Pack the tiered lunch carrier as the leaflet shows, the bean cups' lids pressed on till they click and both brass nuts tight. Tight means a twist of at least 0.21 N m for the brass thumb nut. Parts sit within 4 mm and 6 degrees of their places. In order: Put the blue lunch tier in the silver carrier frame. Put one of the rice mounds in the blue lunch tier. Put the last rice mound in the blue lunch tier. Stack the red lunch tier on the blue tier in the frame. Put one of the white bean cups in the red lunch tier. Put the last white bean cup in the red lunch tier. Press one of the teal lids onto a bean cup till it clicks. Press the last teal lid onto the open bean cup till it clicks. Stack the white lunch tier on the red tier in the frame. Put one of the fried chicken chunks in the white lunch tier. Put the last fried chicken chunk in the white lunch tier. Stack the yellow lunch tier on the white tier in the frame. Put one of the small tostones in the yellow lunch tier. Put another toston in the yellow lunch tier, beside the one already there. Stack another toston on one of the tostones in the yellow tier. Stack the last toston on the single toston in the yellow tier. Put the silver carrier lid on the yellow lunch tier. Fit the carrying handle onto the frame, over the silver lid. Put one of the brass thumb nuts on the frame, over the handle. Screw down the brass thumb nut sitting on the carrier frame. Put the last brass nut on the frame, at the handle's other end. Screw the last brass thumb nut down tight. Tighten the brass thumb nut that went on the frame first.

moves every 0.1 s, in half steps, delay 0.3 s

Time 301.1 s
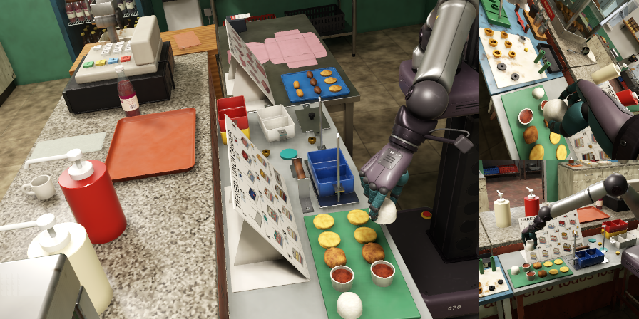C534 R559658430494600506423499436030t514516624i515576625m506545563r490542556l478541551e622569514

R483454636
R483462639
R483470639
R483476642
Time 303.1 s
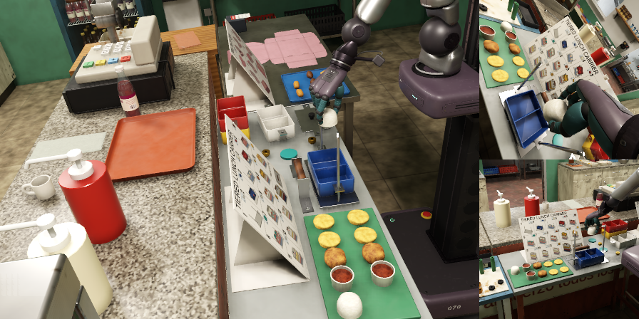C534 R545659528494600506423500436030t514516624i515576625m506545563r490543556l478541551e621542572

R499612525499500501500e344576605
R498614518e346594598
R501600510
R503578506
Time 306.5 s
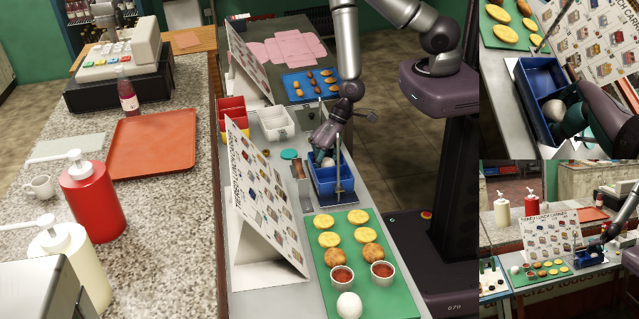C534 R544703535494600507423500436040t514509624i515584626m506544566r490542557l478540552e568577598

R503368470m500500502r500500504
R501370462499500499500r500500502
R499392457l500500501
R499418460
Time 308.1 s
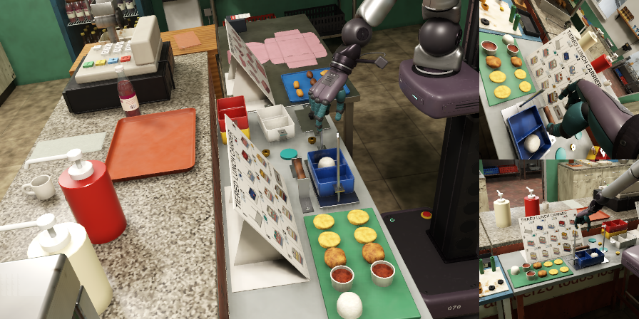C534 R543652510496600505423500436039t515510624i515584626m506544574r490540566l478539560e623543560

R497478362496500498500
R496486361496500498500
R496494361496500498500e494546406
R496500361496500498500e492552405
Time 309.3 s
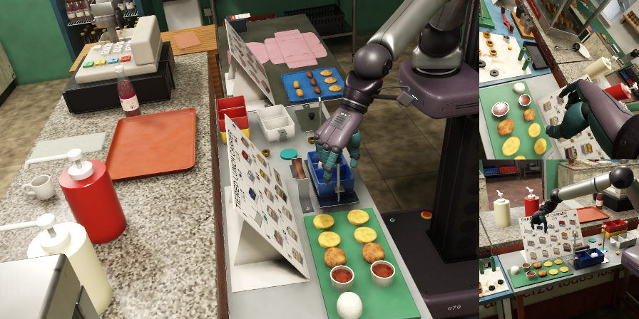C534 R540647443500600501423500436046t515505624i515589626m506544574r490540566l478539560e620563520

R498596405496500498500e467616436
R497608416e468622443
R498618432e468620453
R500626446497500500500e471618462
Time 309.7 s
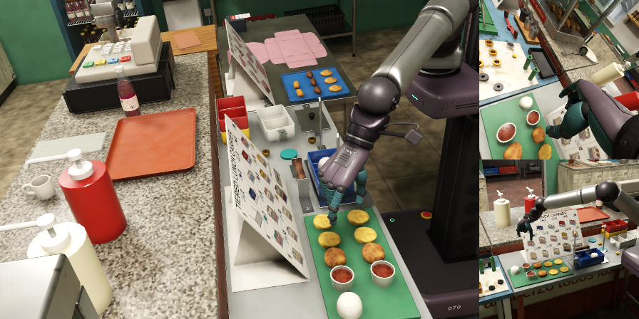C534 R539657423501600499423501436046t515505624i515589626m506544574r490540566l478539560e615580507

R499626463e476610470
R500622476e480600481
R501604486497500500500e484586485
R503582495
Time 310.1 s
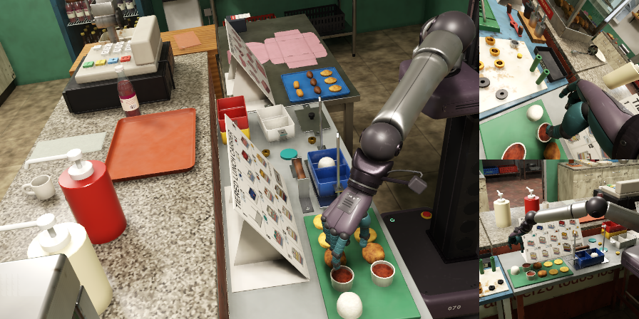C534 R539675410502600498423501436046t515505624i515589626m506544574r490540566l478539560e610598498

R501552499
R501526501
hold
hold
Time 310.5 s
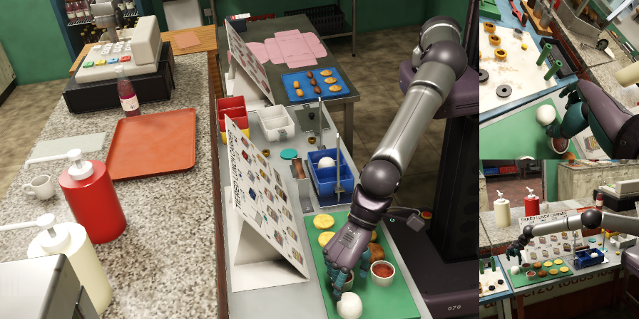C534 R539694407503600498423500436046t515505624i515589626m506544574r490540566l478539560e607612495

hold
R501512504
R501526504
R501542504
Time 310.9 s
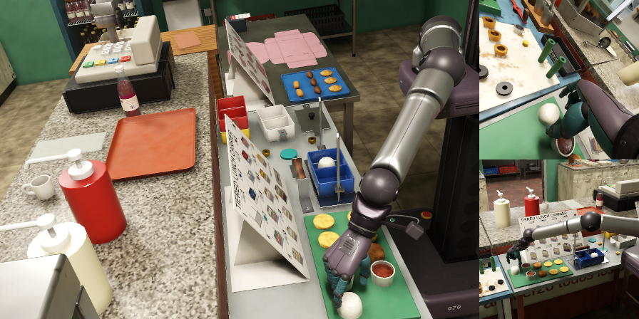C534 R538697407502600497423500436046t515505624i515589626m506544574r490540566l478539560e607615495

R501548504499498501500
R501544504
R501536504t500505500i500496500
R503522503
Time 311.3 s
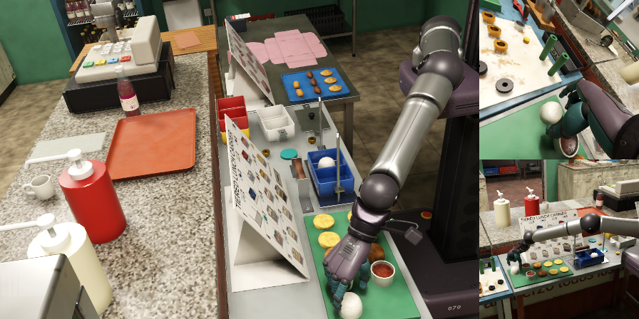C534 R538702407502600497423500436046t515505624i515589626m506544574r490540566l478539560e606617495

R503512503t500505500i500496500
Rt500504500i500496500
R504500502t500504500i500495500
Ri500495500
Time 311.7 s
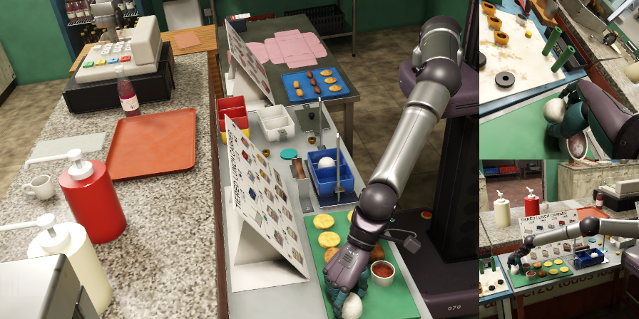C534 R538708407502600497424499435040t515509624i515585626m506544574r490540566l478539560e605621495

R503498503t500503500i500495500
Rt500503500i500495500
Rt500504500i500500499
Ri500495500
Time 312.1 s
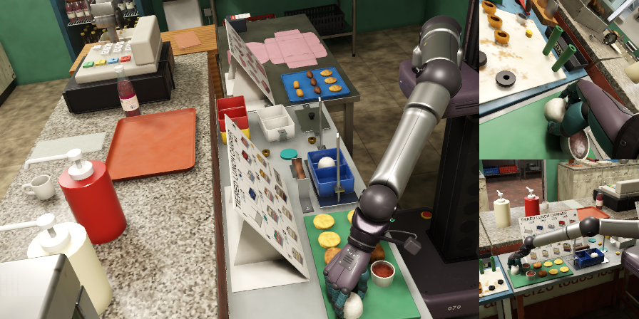C534 R538708407502600497424499435034t515513624i515580626m506544574r490540566l478539560e606622495

Rt500509499i501490499m500500497r500500497l501501498
Rt501513498i502484498
Ri502486498m500500497r500500497l501500497
Rt501515498i502484498m500500497r500500497l501500497
Rt501515498m500500497
R501496504m500500497r500500497l500500498
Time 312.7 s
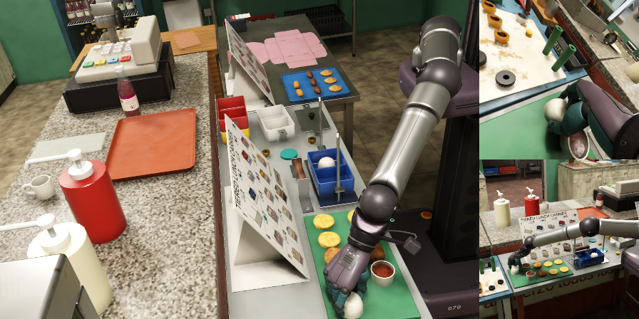C534 R538708407502600497424499435030t515515624i515577625m506544571r490540563l479540558e606622495

Rm500500497r500500497l500500498
hold
Rm500500497r500501498l500501498
hold
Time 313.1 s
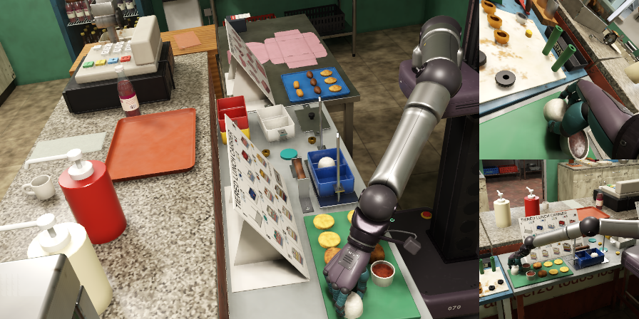C534 R538708407502600497424499435030t515515624i516576626m506544568r490540560l479539555e606622495

hold
R503484503i501486497m500501498r499501499l500501499
R503466503
R503432503
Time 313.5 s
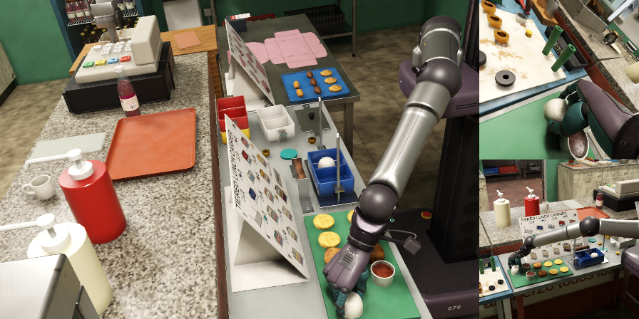C534 R538708407502600497424499435030t515515624i516576626m506544564r490541558l479540552e606622495

R502404509t502516498r500501499l500501499
R502378514
R503366521
R504360531
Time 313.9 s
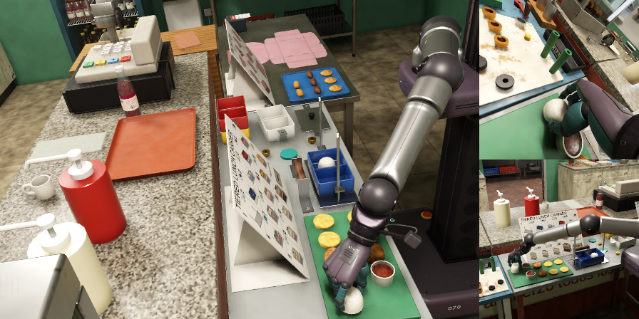C534 R538702407502600497424499435030t515515624i516576625m506545563r490542557l478541552e606618495

R505360541
R506364554501502499500e531394534
R508370566
R507378580
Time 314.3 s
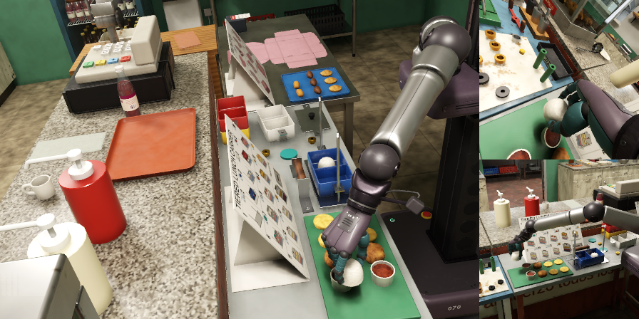C534 R538681410502600496424499435030t516516624i516576625m506545563r490542556l478542551e609602497

R509386591500502500500
R509396602
R511406611500502500500
R511418620
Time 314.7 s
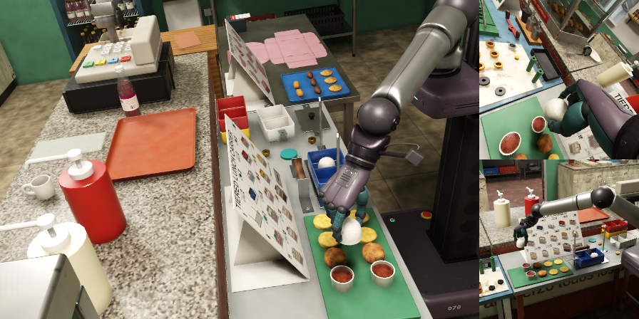C534 R539661421502600497423499436030t516516624i516576625m506545563r490542556l478542551e614584504

R512428627501502499500
R511438632
R511448638503504500500
R511456641
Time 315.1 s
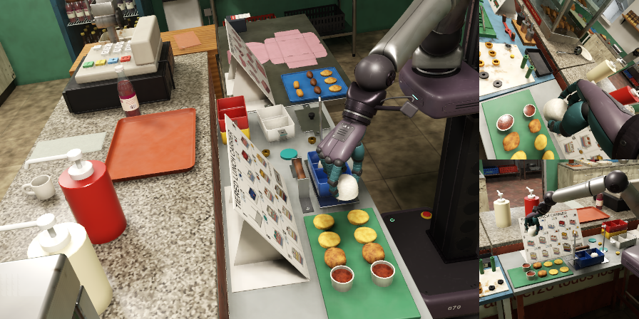C534 R541646438502600496423499437030t516516625i515576625m506545563r490542556l478542551e619567516

R512464642
R512470642500502500500
R511476644500502500500e526456598
R514482644
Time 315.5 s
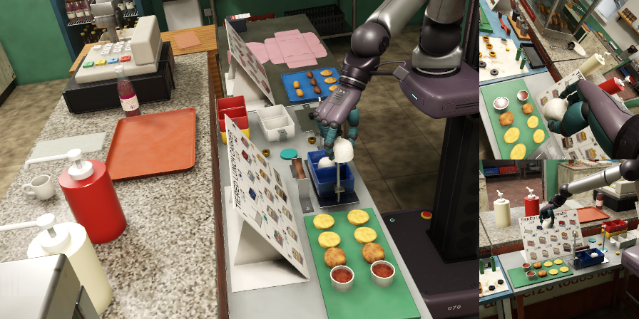C534 R542638460502600497422499438030t516516625i515576625m506545563r490542556l478542551e623553532

R512488645501504499500
R512496645
R512508642
R512538627500502500500
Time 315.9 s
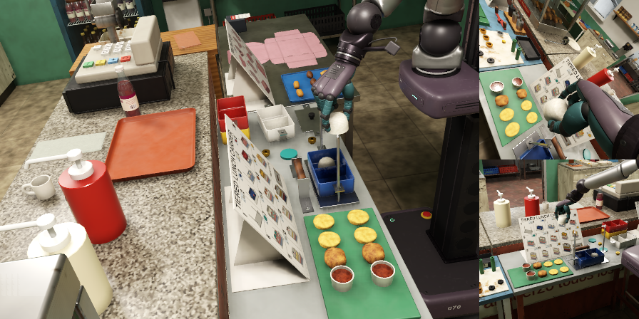C534 R544635483501600496421499439030t516516625i515576625m506545563r490542556l478542551e627545549

R511570608
R508602581
R504616558
R502606538503502500500
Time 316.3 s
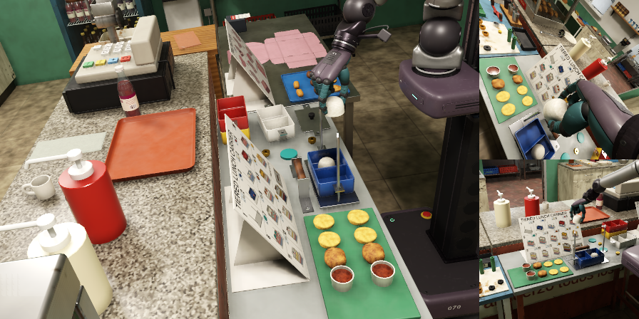C534 R545637504502600496420499440030t516516625i515576625m506545563r490542556l478542551e630541564

R500588524
R502570514e442512496
R502560509e437512508
R505558509e437514514
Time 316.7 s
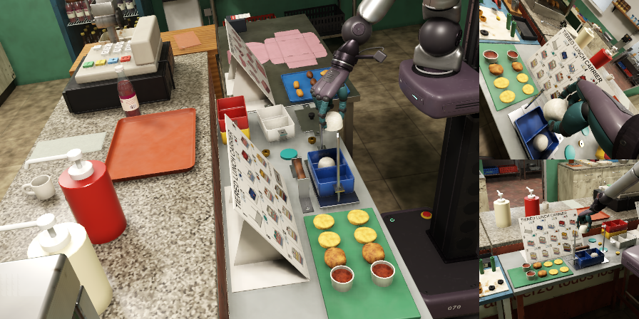C534 R546655513502600497420500441030t516516625i515576625m506545563r490542556l478542551e624542563

R507554507500500497500e452514489
R505550506499500499500e473516457
R503544503e486518437
R499542501e491520433
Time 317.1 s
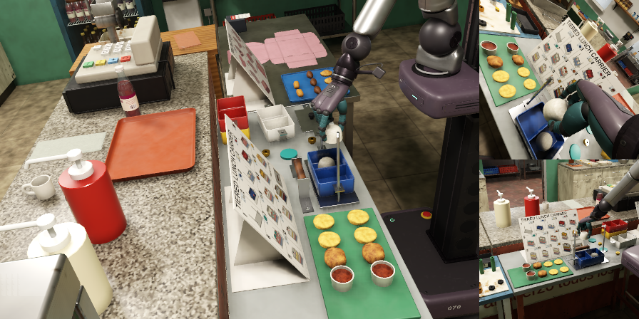C534 R546665514502600497419500441030t516516625i515576625m506545563r490542556l478542551e614544563

R497540503500500503500e489522434
R498542504e489526434
R500558503
R501582501
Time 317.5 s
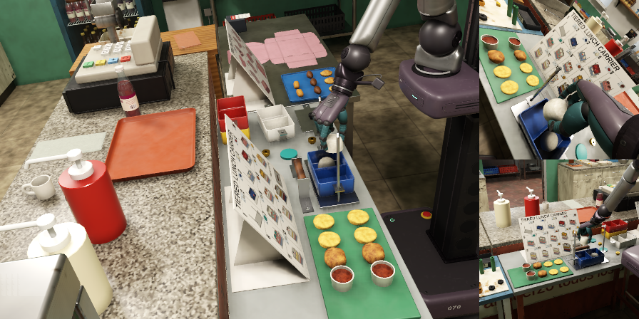C534 R546673514503600497419500441030t516516625i515576625m506545563r490542556l478542551e610547555

R500586503
R500574503
R500546506
hold
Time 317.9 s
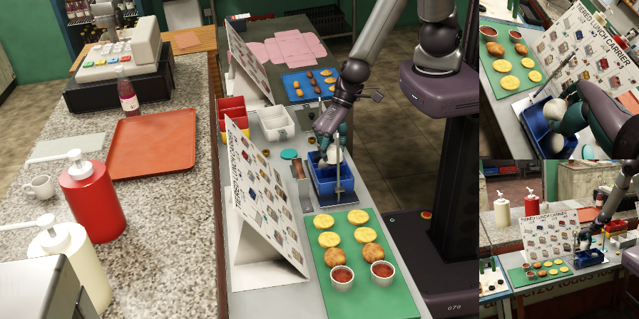C534 R546683514503600497419500441030t516516625i515576625m506545563r490542556l478542551e607553543

hold
hold
hold
hold
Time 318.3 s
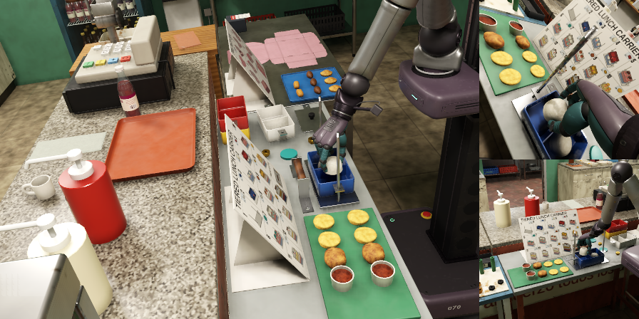C534 R546691515502600497419500441030t516516625i515576625m506545563r490542556l478542551e603560532

hold
R503508500
R501522499
R501542499
R501558499e473554449
R501560499e474556450
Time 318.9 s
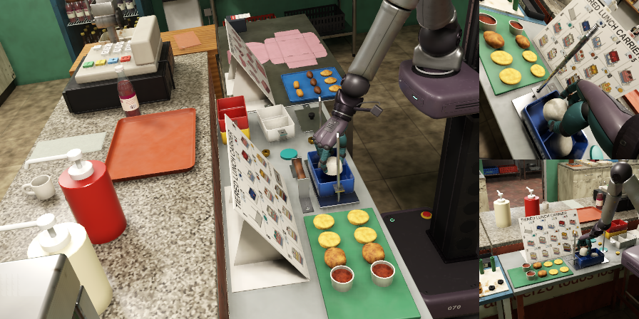C534 R546692515502600497419500441030t516516625i515576625m506545563r490542556l478542551e603561531

R501554499e478552458
R503540500e485542468
R503530503e487532477
Re492520485
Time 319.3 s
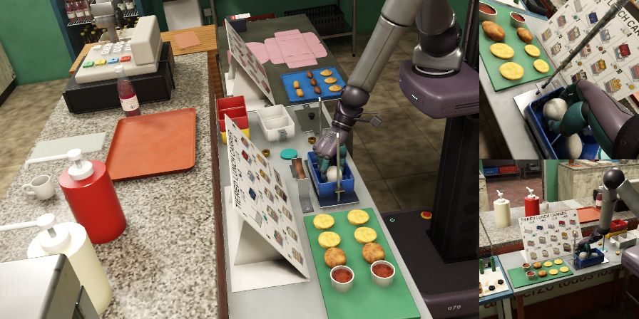C534 R546701514502600497419500441030t516516625i515576625m506545563r490542556l478542551e599568524

R501508501
hold
hold
hold
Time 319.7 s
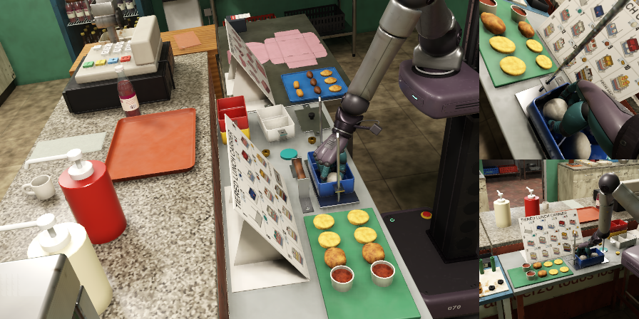C534 R546706514502600497419500441030t516516625i515576625m506545563r490542556l478542551e597574520

R501498501t500508499i500493499
R501496501t500501500i500500501
Rt500498500i500502500
R501492501t500496500i500504500
R503482503t500494500i500506500m500499503r500499502l500499501
R501464504i500505500m500499506r500497503l501498505
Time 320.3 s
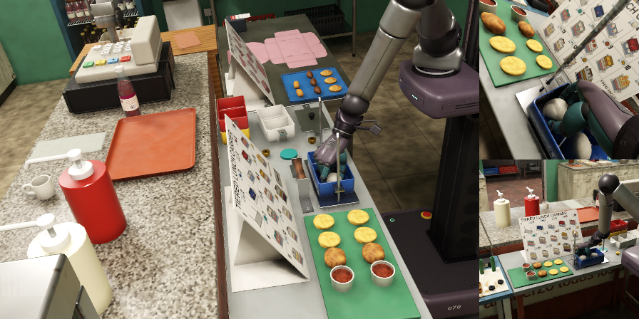C534 R546706514502600497419500441032t516515625i515578626m506545563r490542556l478542551e597574520

R500436506t499498500r500499506l500499503
R495408510500498503500m500500506r500499504l501499505e531418580
R488386522501494504500m500500506r500500503l500499504e535404608
R477376534501490504500r500500502
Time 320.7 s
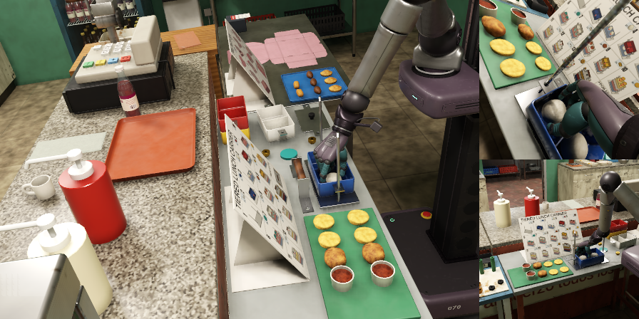C534 R546702514502600497419500441040t516509625i515584626m506544567r490540559l478540554e598572521

R463380555504486507500r500500502l500499502
R451392571505482509500m500500501r500500502
R439412587506478513500r500500502l501500501
R430432598508474515500r500500502
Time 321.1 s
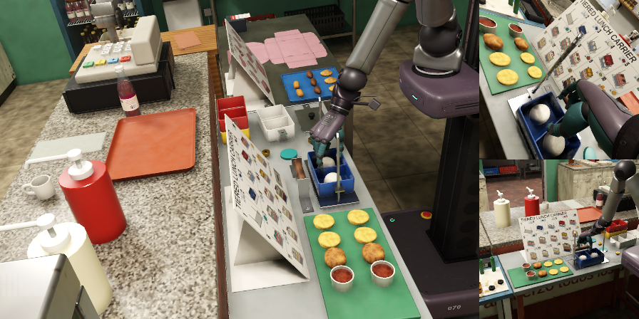C534 R544685517500600497422499438039t515509625i515584626m506543573r490540563l478539558e603558536

R425454608508470515500
R422470613508468515500
R420484618508468515500
R419492616508468515500
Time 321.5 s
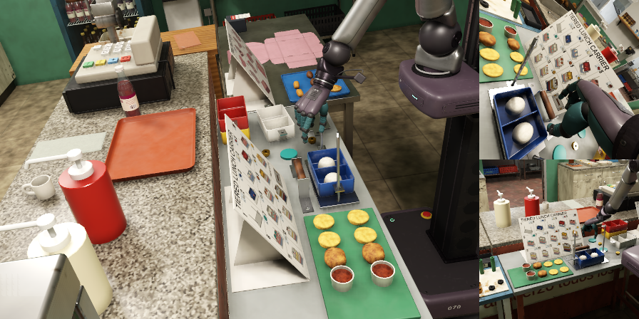C534 R533671530493600500430495429039t515509625i515584626m506543574r490540566l479539559e605549553

R419498616506468516500
R419500616506468516500e419540527
R420502618508468517500e418544531
R420504618508468517500e419550535
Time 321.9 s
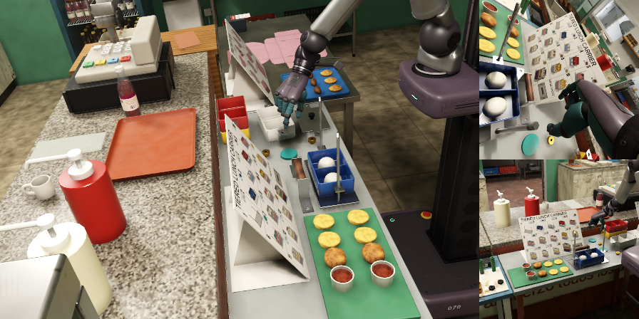C534 R519668549485599503444494417039t515509625i515584626m506543574r490540566l479539559e597552558

R420504618508468517500
R419506616506470516500
R419508616506468516500
R420510615508468517500
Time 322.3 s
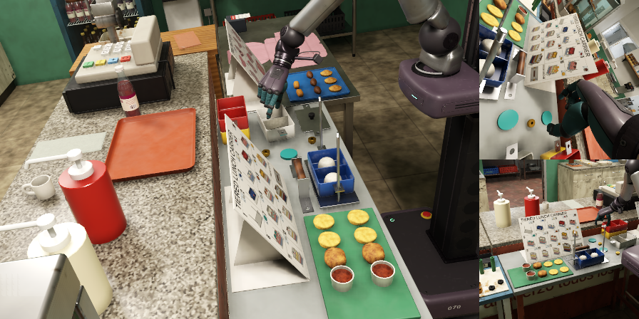C534 R506669567475597503461493408039t515509625i515584626m506543574r490540566l479539559e584558563

R419512616508468517500e428578570
R420514615508470517500e432584574
R420518615508470517500e434596579
R422524613506470516500
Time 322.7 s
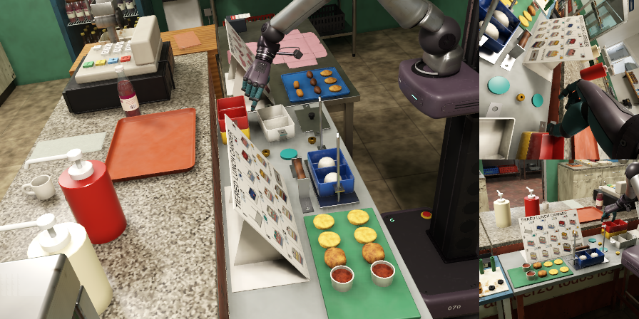C534 R492670585466594502478494403039t515509625i515584626m506543574r490540566l479539559e572568572

R426534607506470516500
R435540596506474513500
R452542570505482512500
R471538542504488507500
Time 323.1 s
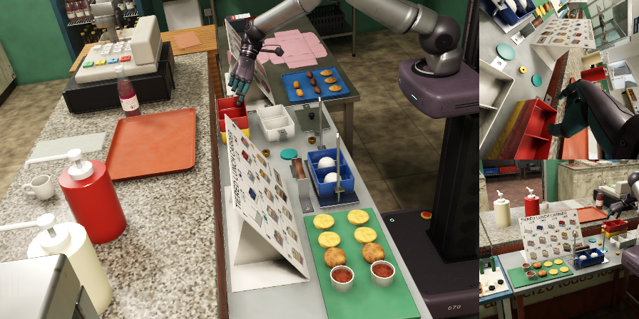C534 R478673604458591499496497400039t515509625i515584626m506543574r490540566l479539559e561583585

R486526521
hold
hold
hold
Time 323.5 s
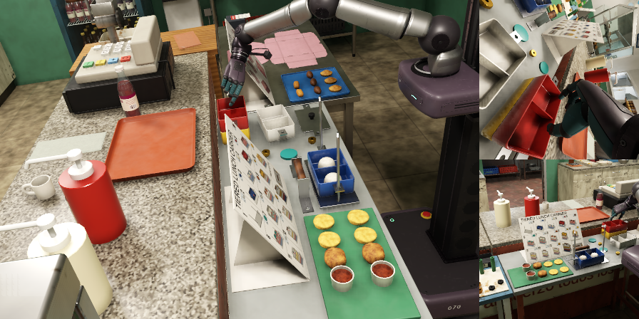C534 R470680615454589496507499400039t515509625i515584626m506543574r490540566l479539559e556599597

hold
hold
hold
R502498496
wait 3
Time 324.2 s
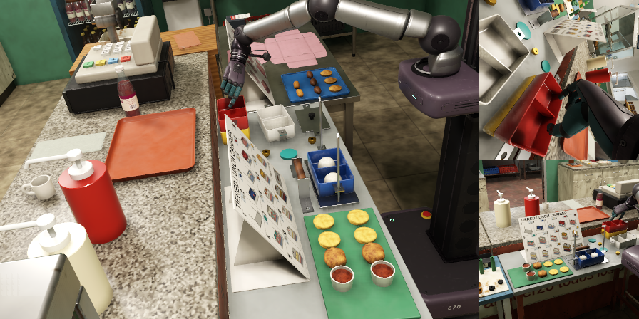C534 R469681615454589496507500400039t515509625i515584626m506543574r490540566l479539559e555601598

hold
Ri500501500m500500501
Rt500495501i502506501m499501512
Rt500487500i505511501m499510532
Rt500482499i506517499m499539546
Rt501484498i506512499m501559537
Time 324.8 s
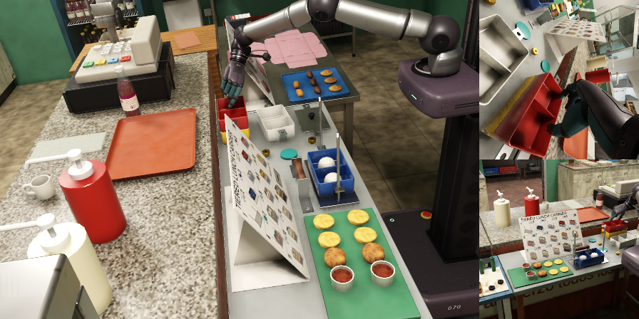C534 R469681615454589496507500400039t515509625i515584626m506543574r490540566l479539559e555601598

Ri504510498m501544518
Rm501525502
Rm500511499
Rm500507499
